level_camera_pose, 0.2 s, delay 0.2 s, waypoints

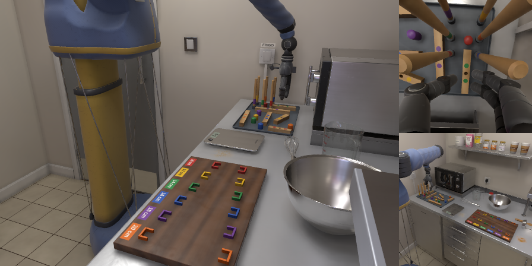R 450 412 1558, -1 100 0, 37 0 93, 29, tips 0 -29 175, 15 23 177, -15 23 177. Base. Camera 498, 0 38 93, 100 0 0
R612603640499600500537500593029t500500500i500500500m500500500 B500500500

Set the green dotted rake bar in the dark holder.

R612607640500600500537500593034t500500502i500505502m500505502 B500501500
